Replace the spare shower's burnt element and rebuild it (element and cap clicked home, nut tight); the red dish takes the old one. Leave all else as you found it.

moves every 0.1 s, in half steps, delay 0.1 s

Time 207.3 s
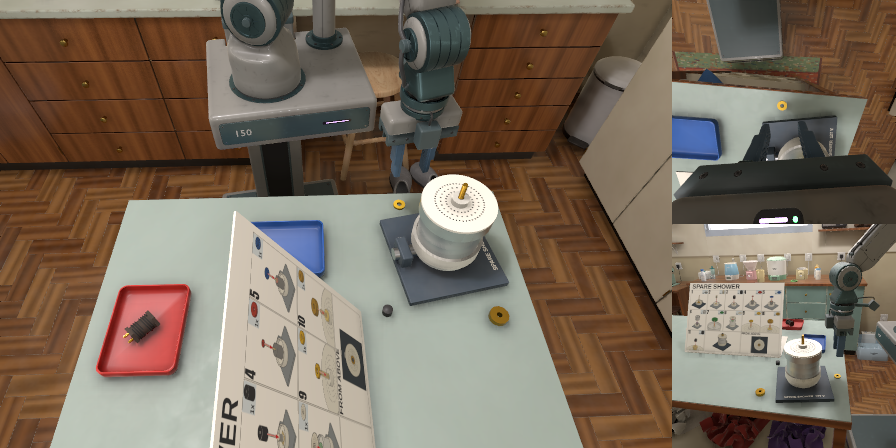C553 R533640384500600500597500522039e509519440

R499574502e544534468
R500548500
R500522500
R500508500
hold
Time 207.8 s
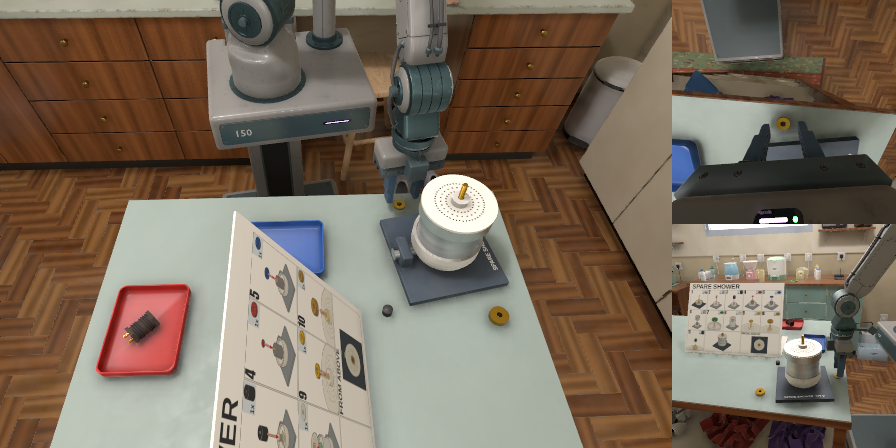C553 R533654384500600500597500522039e516525434

R500500500
hold
hold
R497508501
R497518501
R498522499
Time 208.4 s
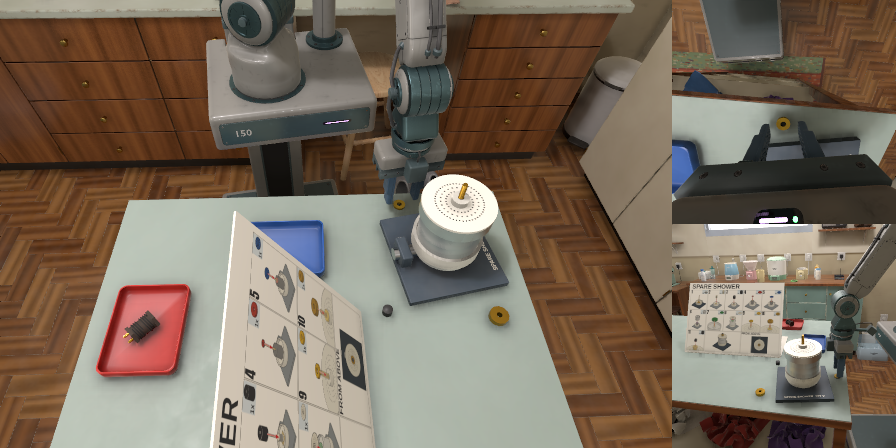C553 R533655384500600500597500522039e516525434

R498520499
R498512499
R500508500
hold
hold
